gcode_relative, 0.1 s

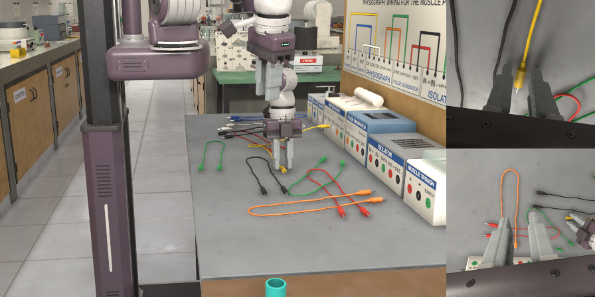R 242 -470 1047, -1 20 -98, -40 90 18, 24. L 335 -181 800, 1 -10 -99, 100 7 0, 24. Base. Camera 72 -1463 1217, 8 96 -28, 100 -8 -1

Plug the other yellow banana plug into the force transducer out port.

T2 G91 G1 X0.3 Y0.0 Z-1.8
